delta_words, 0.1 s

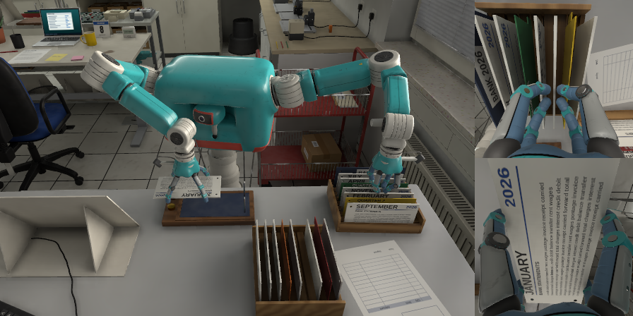R -176 742 887, 0 100 0, 70 1 71, 126, tips 0 -82 117, 81 0 117, 0 82 117, -83 0 117. L 419 703 832, 0 100 0, 68 0 -74, 18, tips 0 15 123, 16 0 123, 0 -16 123, -15 0 123. Base. Camera 1583, -1 57 82, 100 2 0

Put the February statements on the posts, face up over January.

R right 5 up 1t499508503i489497505m499489505r515497506 L right 0 close 1t500499500i500500500m500500500r500500500 B500500500
